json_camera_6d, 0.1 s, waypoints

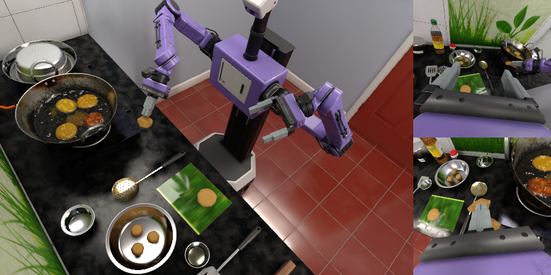R -226 -94 1025, -39 92 10, -91 -40 15, 1. L 158 -40 818, -93 37 6, -31 -85 43, 94. Camera 1033, 12 -59 -80
{"right": {"position": [-0.226, -0.094, 1.025], "rotation": [-0.179, 0.029, -0.983, -0.905, -0.397, 0.153], "gripper": 0.001}, "left": {"position": [0.158, -0.040, 0.818], "rotation": [-0.215, -0.381, -0.899, -0.308, -0.847, 0.433], "gripper": 0.094}}

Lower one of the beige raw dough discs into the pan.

{"right": {"position": [-0.325, -0.166, 1.000], "rotation": [-0.251, -0.021, -0.968, -0.845, -0.484, 0.230], "gripper": 0.004}, "left": {"position": [0.158, -0.041, 0.817], "rotation": [-0.215, -0.381, -0.899, -0.309, -0.847, 0.433], "gripper": 0.094}}
